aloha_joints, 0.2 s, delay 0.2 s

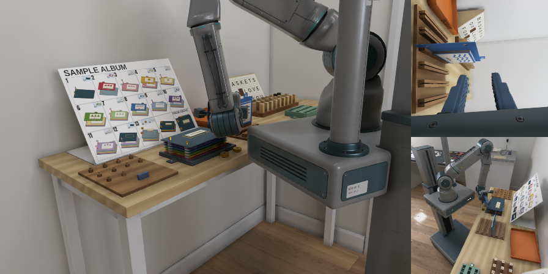R joints -61 52 3 139 -83 89 101, 377 136 125, 82 -57 -3, 2 -1 100, 33. Torso joints 510. Base. Camera -522 626 338, 88 -38 -29, -40 -91 -4
[-1.057, 0.916, 0.045, 2.418, -1.454, 1.558, 1.765, 0.30, 0.510, 0.000, 0.000, 0.000]

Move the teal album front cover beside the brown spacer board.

[-1.058, 0.916, 0.046, 2.415, -1.452, 1.558, 1.762, 0.30, 0.511, 0.000, 0.000, 0.147]
